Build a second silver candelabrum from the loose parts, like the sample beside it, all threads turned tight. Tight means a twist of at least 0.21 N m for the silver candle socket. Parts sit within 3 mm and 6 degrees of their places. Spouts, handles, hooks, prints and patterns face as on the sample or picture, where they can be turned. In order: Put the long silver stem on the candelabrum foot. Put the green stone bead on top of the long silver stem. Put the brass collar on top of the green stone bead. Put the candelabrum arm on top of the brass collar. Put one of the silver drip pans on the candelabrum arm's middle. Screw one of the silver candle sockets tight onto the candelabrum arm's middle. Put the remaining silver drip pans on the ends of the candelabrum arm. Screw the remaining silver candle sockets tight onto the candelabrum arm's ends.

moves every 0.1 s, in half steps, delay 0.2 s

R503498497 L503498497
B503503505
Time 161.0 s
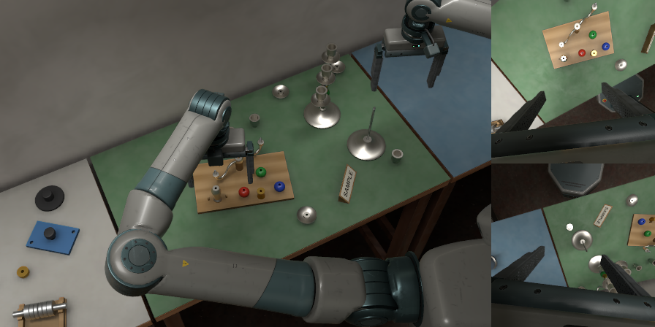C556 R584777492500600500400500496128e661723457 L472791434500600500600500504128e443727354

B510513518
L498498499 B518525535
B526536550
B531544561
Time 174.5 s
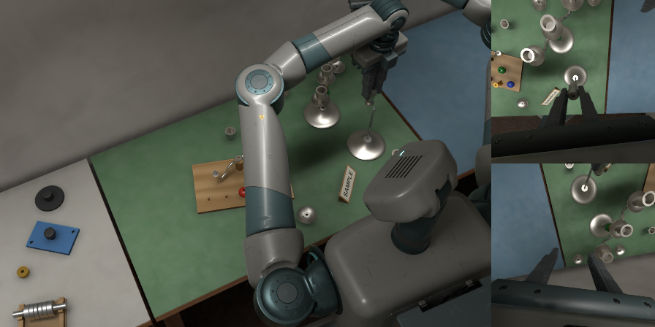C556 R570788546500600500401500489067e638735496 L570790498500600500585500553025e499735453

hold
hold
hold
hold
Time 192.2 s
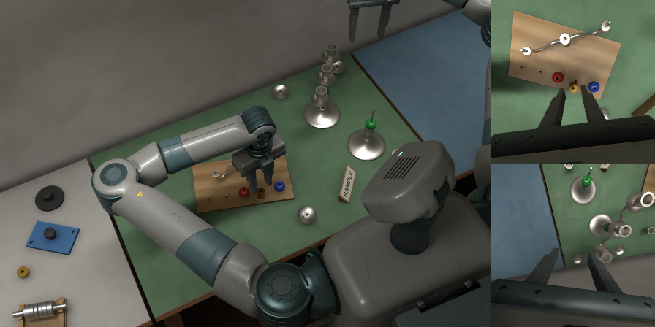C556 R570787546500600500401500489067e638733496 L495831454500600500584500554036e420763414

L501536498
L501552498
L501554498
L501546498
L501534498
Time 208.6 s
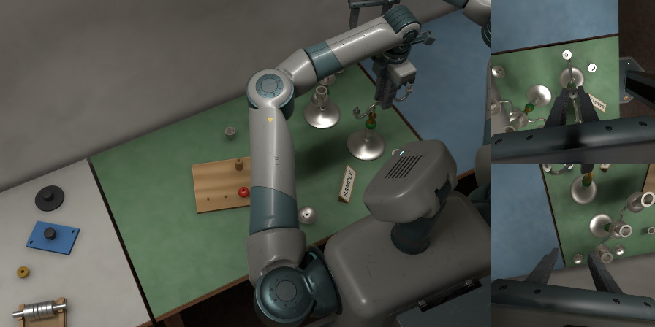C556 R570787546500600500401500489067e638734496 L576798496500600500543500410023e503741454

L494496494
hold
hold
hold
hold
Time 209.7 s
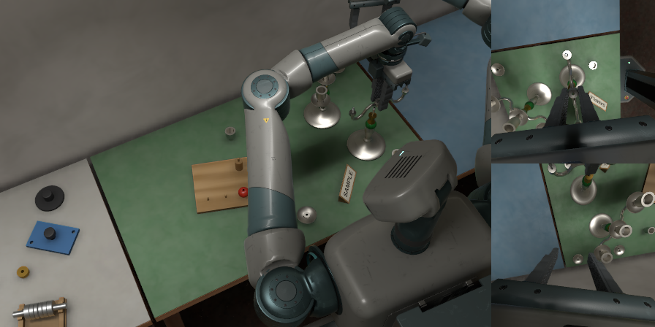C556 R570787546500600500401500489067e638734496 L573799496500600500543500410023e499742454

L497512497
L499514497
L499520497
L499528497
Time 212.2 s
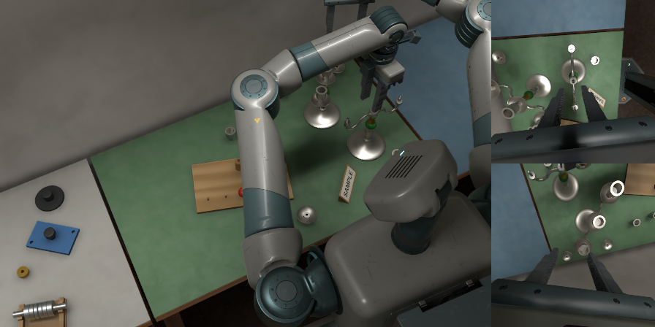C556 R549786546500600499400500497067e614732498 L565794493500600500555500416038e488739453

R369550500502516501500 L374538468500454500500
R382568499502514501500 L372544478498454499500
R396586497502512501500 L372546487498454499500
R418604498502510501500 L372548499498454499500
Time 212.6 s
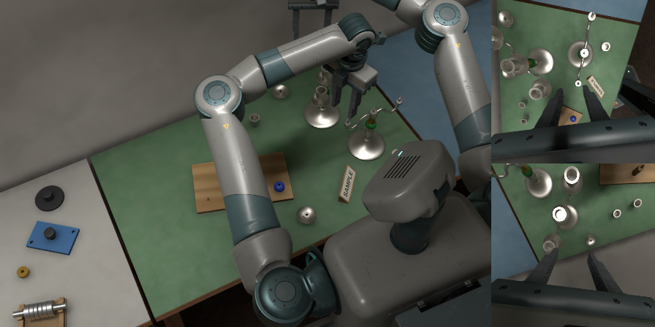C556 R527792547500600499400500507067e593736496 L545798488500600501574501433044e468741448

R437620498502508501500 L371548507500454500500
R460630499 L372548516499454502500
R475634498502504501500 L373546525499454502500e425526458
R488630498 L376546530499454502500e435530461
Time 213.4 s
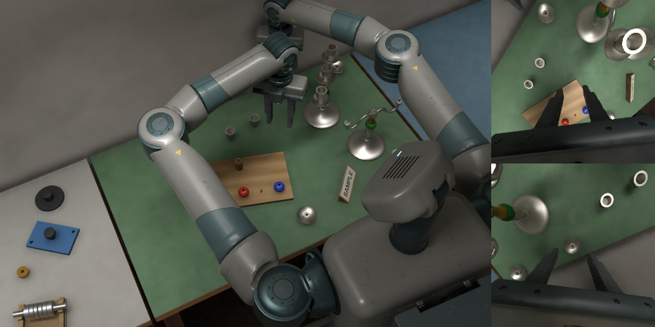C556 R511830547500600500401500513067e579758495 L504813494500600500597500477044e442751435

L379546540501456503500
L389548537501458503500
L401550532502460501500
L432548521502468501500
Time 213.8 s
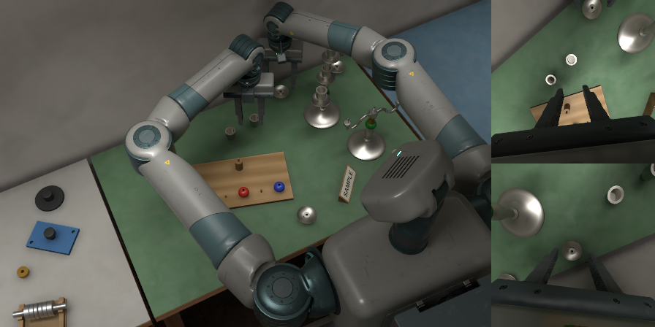C556 R511837547500600500401500513067e578762495 L484821501500600499600500502044e436756430

L461544510502476501500
L486530504501486503500
hold
hold
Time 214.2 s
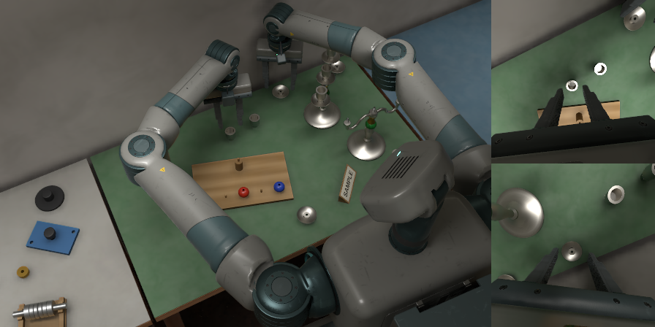C556 R511838547500600500401500513067e578762495 L473829505500600500598500519044e434760429

hold
L503498499500500500500
hold
hold
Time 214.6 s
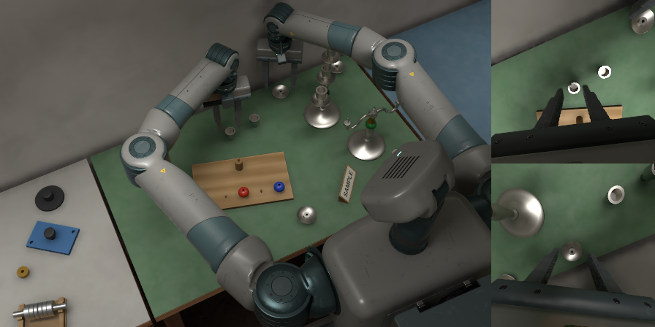C556 R511838547500600500401500513067e578762495 L473830505500600500598500521044e434761429

hold
hold
R505498497 L504498499
R507498498 L506498500
hold
R505498497
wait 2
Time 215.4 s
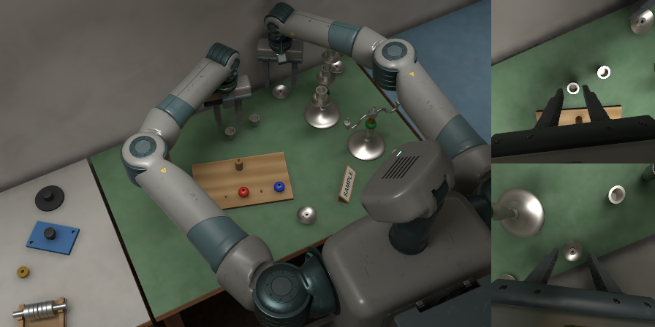C556 R511838547500600500401500513067e579762495 L474830505500600500598500521044e435761429

R504510495
R504522495
R504532495
R503532497
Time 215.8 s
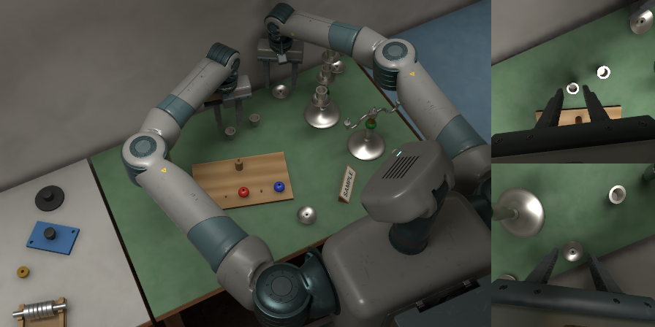C556 R512839547500600500401500513067e579762495 L474830505500600500598500521044e435761429

R503526497
R503520497
R503512497
hold
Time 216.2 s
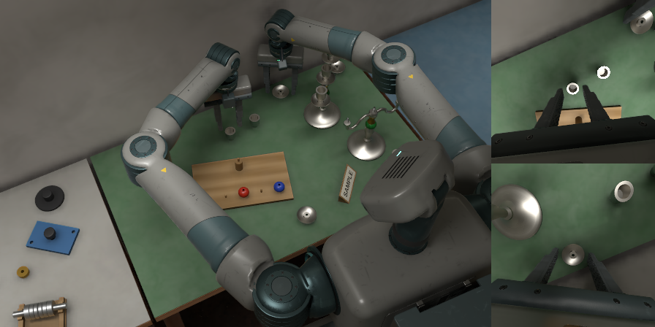C556 R512844547500600500401500513067e579765495 L474830505500600500598500521044e435761429

hold
hold
R501498496500500500460
R501498496500500500460
R503498497500500500460
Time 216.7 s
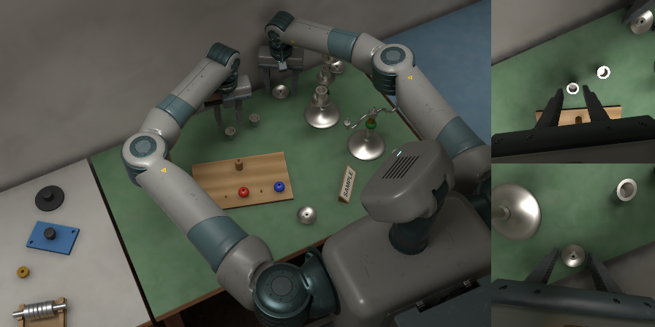C556 R512845547500600500401500513067e579766495 L474830505500600500598500521044e435761429

R503498497500500500490
R503490497500500500490
R503476497500500500490
R503448497
R503418497
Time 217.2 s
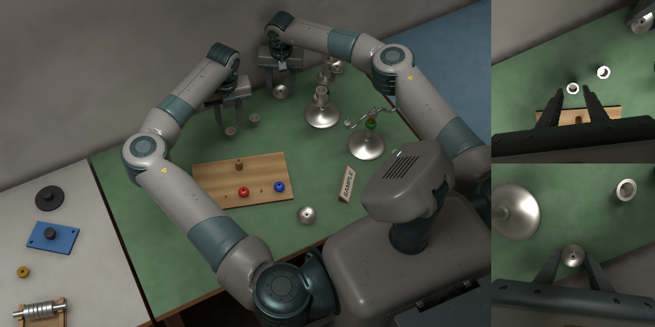C556 R512845547500600500401500513052e579765495 L474830505500600500598500521044e435761429

R503390497
R503370497
R504362495
R504358493
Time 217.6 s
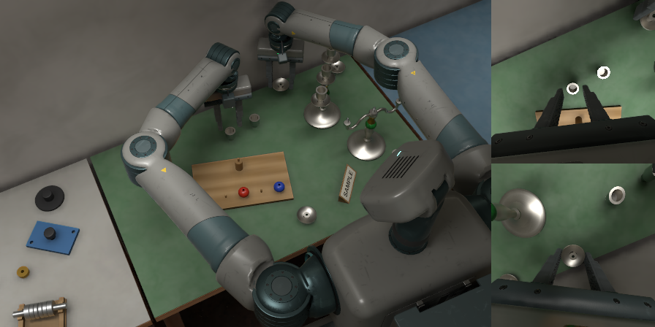C556 R512832547500600500401500513052e580757495 L474830505500600500598500521044e435761429

R512360489500504500500
R523362482500508500500
R542370470500514500500e546422501
R562384453500522500500
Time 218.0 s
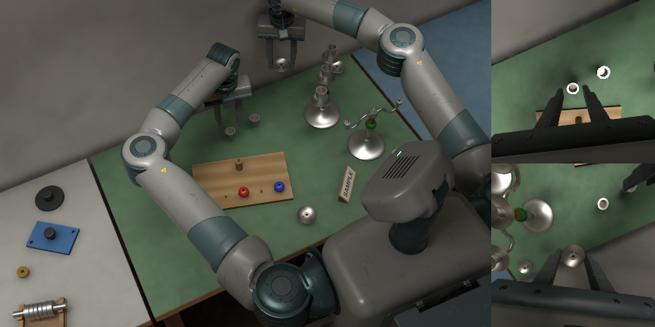C556 R512810547500600500401500514052e582745494 L474830505500600500598500521044e435761429

R583406441500530500500
R598430429497536501500
R608452422497538501500
R614470418497542501500
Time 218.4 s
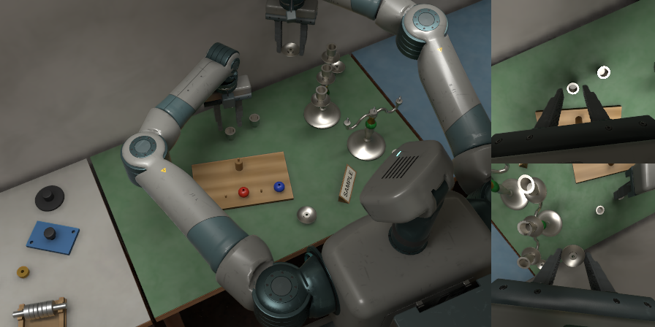C556 R522792540500600501404500527052e599733496 L474830505500600500598500521044e435761429

R617486415498542499500
R618496413496544499500
R618508413496544499500e628494488
R615516414496544499500
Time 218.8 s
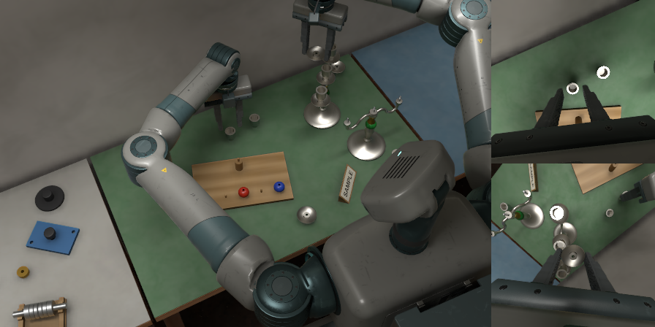C556 R539787527499600501412499547052e622729497 L474830505500600500598500521044e435761429

R615526414498544499500
R613532415498544499500
R610538419498542499500
R604540423498540499500
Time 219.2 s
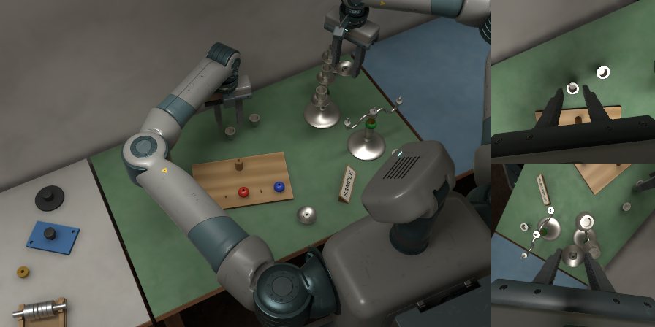C556 R558790514500600501426499567052e643729493 L474830505500600500598500521044e435761429

R587538434498534499500e589518473
R568530449498526499500
R544520464498518499500
hold
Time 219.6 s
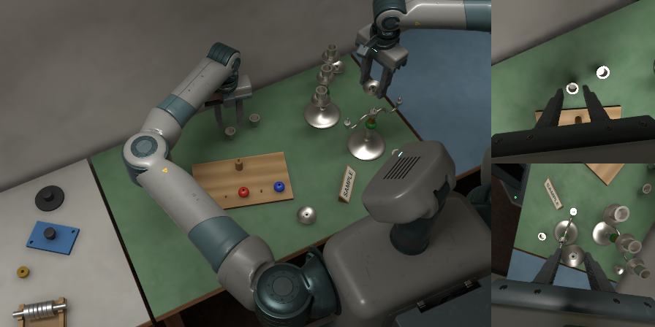C556 R574796502500600501442499581052e659732488 L474830505500600500598500521044e435761429

hold
L499498497
hold
hold
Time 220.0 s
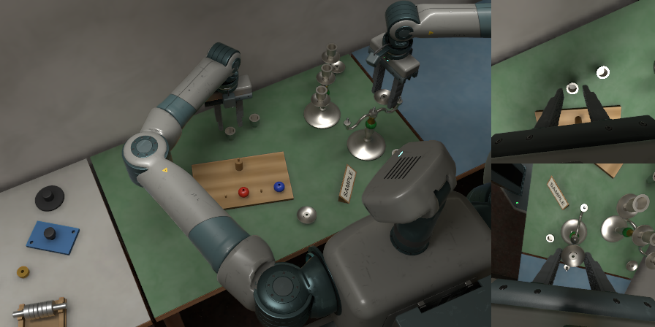C556 R578798499500600500447500585052e662733487 L474830505500600500598500521044e435761430

hold
hold
R497498497
hold
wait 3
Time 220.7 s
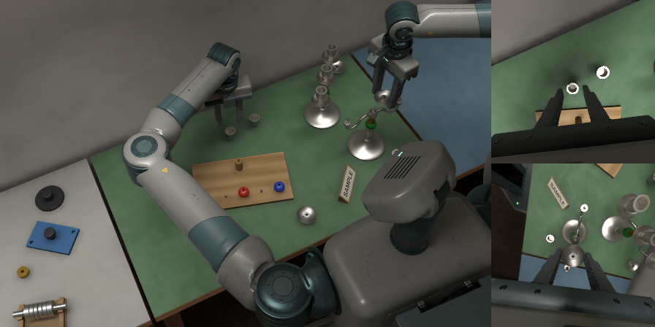C556 R577798499500600500447500585052e662733487 L474830505500600500598500521044e435761429

R490498492
R481500487
R472502482
R471506480
R477508482
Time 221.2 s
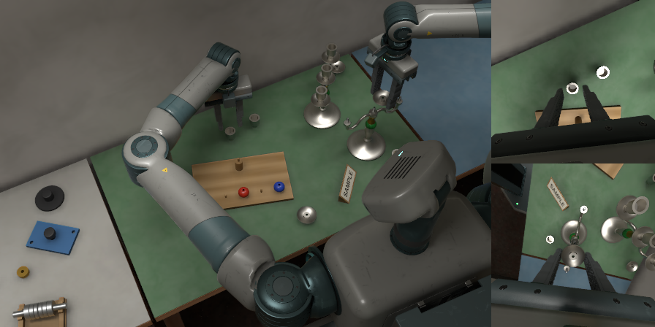C556 R576798498500600500447500585052e660732488 L474830505499600500598501521044e435761429

R482508485
R491508490
R496510494
R497512497
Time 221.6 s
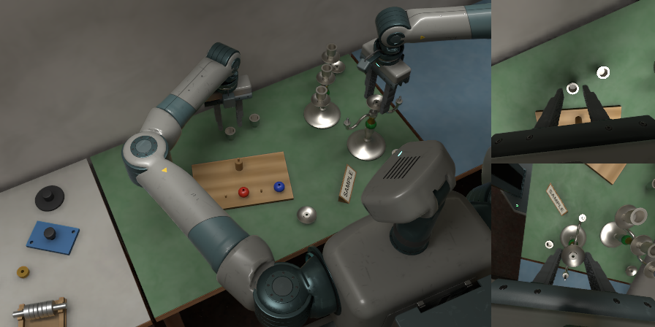C556 R572800496500600500447500585052e657732490 L474830505500600500598500521044e435761429

R499516497
R499520497
R501524498
R501520498
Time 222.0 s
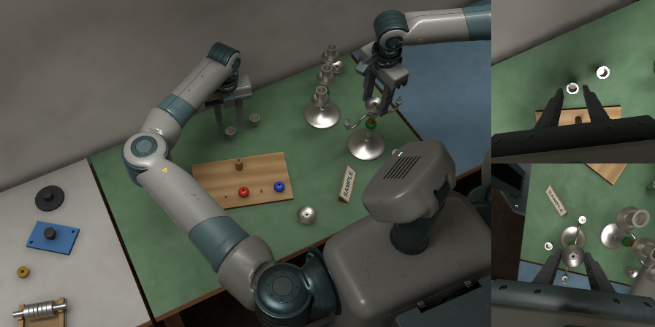C556 R572802496500600500447500585052e656734490 L474830505500600500598500521044e435761429

R501516498
hold
R499504497
hold
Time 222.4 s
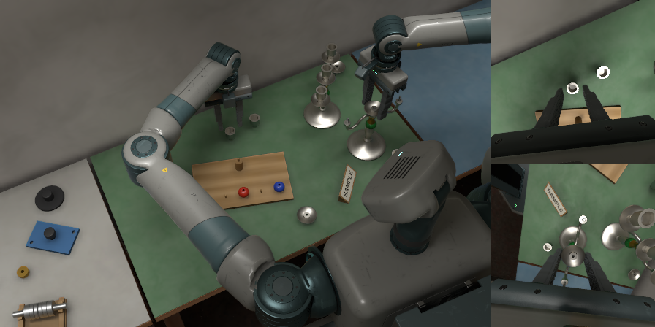C556 R572806496500600500447500585052e656736491 L474830505500600500598500521044e435761429

hold
hold
L499518496
L497538495e503518503
L497554495
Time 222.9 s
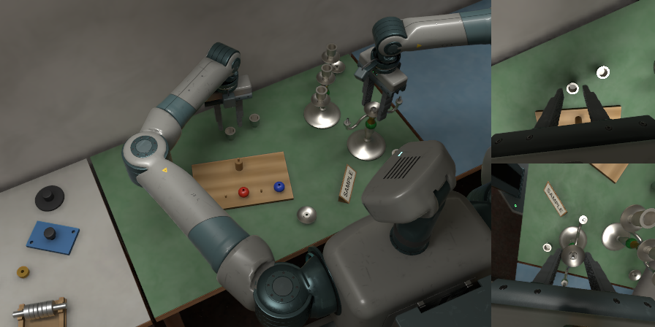C556 R572806496500600500447500585052e656736491 L474830505500600500598500521044e435761429

L499554497
L499546497
L501536498
L501520498
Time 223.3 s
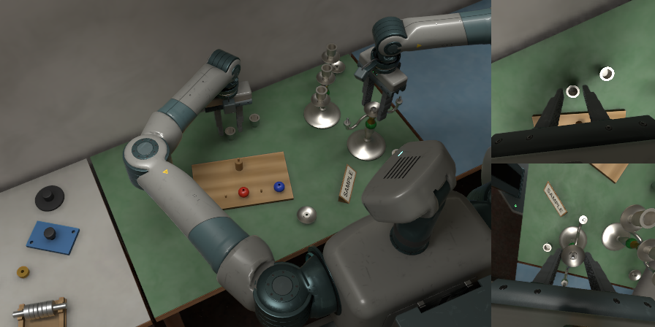C556 R572806496500600500447500585052e656736491 L474838505499600500598501521044e435765429

hold
hold
hold
R499498497500500500516 L499498497500500500460
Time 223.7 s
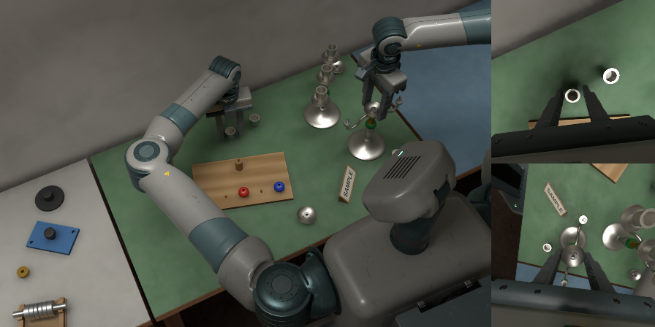C556 R572806496500600500447500585052e656736491 L474842505500600500598500521044e435767429

L499498497500500500460
L499498497500500500471
hold
R501490498 L501490498
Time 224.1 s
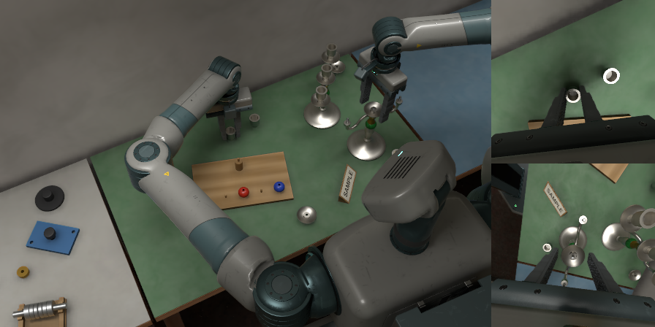C556 R572806496500600500447500585068e656736491 L474842505500600500598500521029e435767429

R501478498 L501474496
R510464501498502506500 L515452492501494498500
R526452504494504513500 L542430482501484498500
R545456511487508521500e582510464 L570418473500474500500e513456513
R559468518482512530500 L599418463500466500500e523454520
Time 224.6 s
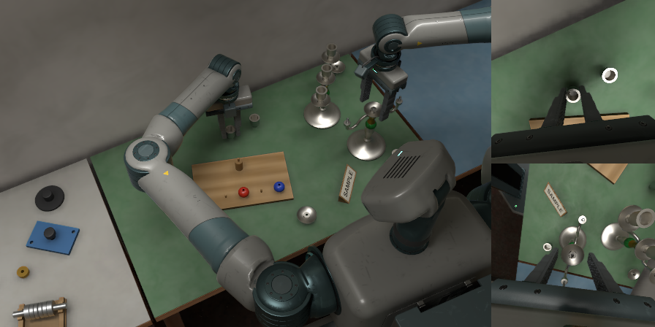C556 R572803496499600499447500585068e659735489 L475838505500600500597500523029e435764429

R568482523480514535500 L613422458500460500500e530454525
R572492524479514537500 L621426454498456499500
R572496524481514538472 L621428454498454499500
R572496524481514538500 L621428454498454499500
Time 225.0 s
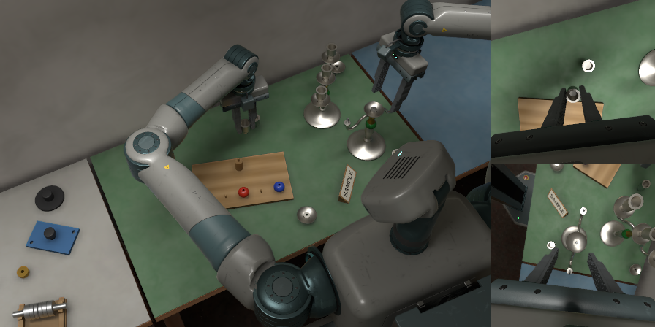C556 R581798499482598490452500588068e677740481 L490825499500600501591500541029e438756432

R571496526483514539500 L621428454500454500500
R571494526483514539500 L622428457501454498500
R562498523485514539500 L622426463501454498500e571448539
R545502517485516539500 L624426470499454497500e580446539
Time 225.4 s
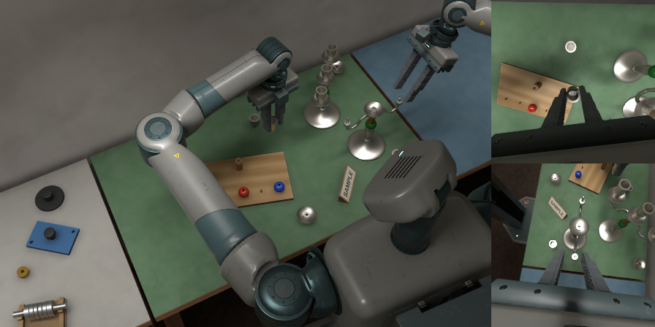C556 R593798504461590482459500591040e693750469 L510814492499600500578500563029e446749438

R521512511485516539500 L625426481500454500500e594444542
R497520503487514540500 L626426489500452500500e602446541
R480524497488514536500 L626428500500452500500e610444537
R470524494492512531500 L628428509501452498500
